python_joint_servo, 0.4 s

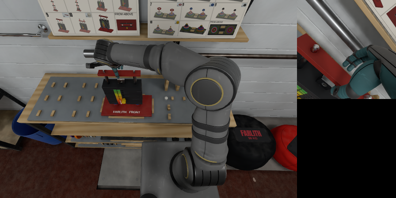R joints -2 23 53 94 -57 59 76, 458 301 331, -1 -1 -100, 100 -3 -1, 44, tips 12 11 104, 18 68 105, 4 68 105. Torso joints 589. Base. Head 0 57. Camera 14 165 787, 54 0 -84, 0 -100 0
arm.servo_j([-0.041, 0.404, 0.922, 1.632, -0.987, 1.032, 1.329])
arm.gripper.move(0.044)
arm.move_thumb(0.012, 0.011, 0.104)
arm.move_index(0.018, 0.068, 0.105)
arm.move_middle(0.004, 0.068, 0.105)
torso.move(0.589)
base.move(0.000, 0.000, 0.000)
head.move(0.001, 0.998)

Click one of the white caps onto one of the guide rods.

arm.servo_j([-0.006, 0.298, 0.967, 1.654, -0.889, 1.069, 1.290])
